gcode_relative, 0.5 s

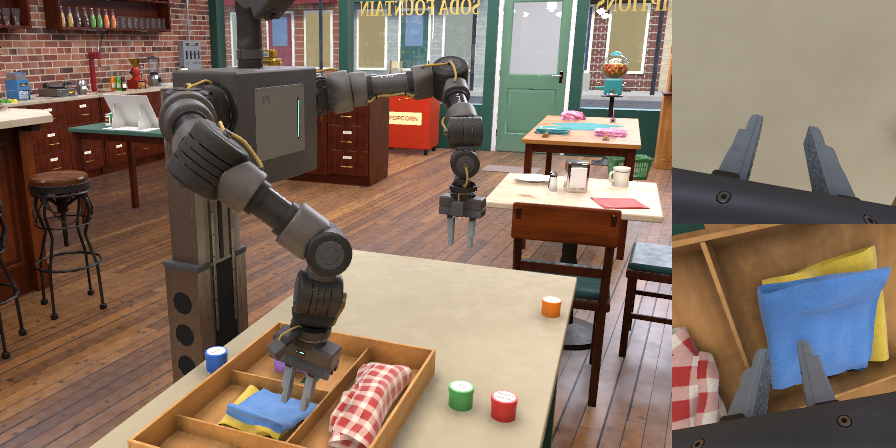R 447 -463 54, -21 -2 -98, -97 -9 22, 26. L 505 270 152, 0 0 -100, 100 0 0, 40. Base. Camera 1000 -1350 657, -45 85 -26, 88 47 0

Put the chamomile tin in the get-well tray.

T1 G91 G1 X11.5 Y4.1 Z42.1 A0.8 B-4.5 C0.9 S41.6
